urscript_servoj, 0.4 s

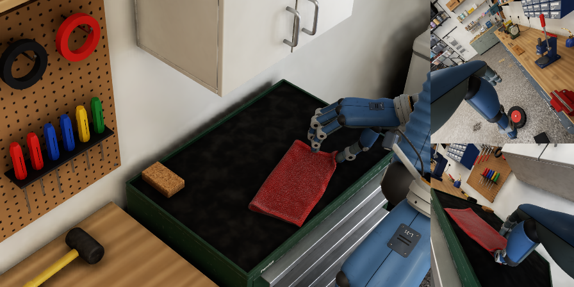R joints 42 -8 -19 127 57 105 78, 102 -574 52, 31 -39 -87, 54 -68 49, 56, tips 26 34 198, 37 116 200, 7 116 199, -22 116 193. L joints 126 4 52 84 92 52 -99, 770 -57 460, 0 0 -100, -100 0 0, 154, tips 26 17 196, 37 -167 199, 7 -168 200, -22 -169 194. Torso joints 612. Camera 1415 230 1418, -54 -51 -67, -70 72 1
servoj([0.7377, -0.1328, -0.3349, 2.2190, 0.9948, 1.8308, 1.3601]) # right
rq_move(161) # right
set_thumb([0.026, 0.034, 0.198]) # right
set_index([0.037, 0.116, 0.200]) # right
set_middle([0.007, 0.116, 0.199]) # right
set_ring([-0.022, 0.116, 0.193]) # right
servoj([2.1917, 0.0617, 0.9129, 1.4740, 1.6102, 0.9113, -1.7334]) # left
rq_move(0) # left
set_thumb([0.026, 0.017, 0.196]) # left
set_index([0.037, -0.167, 0.199]) # left
set_middle([0.007, -0.168, 0.200]) # left
set_ring([-0.022, -0.169, 0.194]) # left
set_torso([0.612])

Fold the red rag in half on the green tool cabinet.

servoj([0.7228, -0.1398, -0.3024, 2.2410, 1.0390, 1.8689, 1.3852]) # right
set_thumb([0.026, 0.033, 0.198]) # right
set_index([0.037, 0.117, 0.200]) # right
set_middle([0.007, 0.116, 0.200]) # right
set_ring([-0.022, 0.117, 0.194]) # right
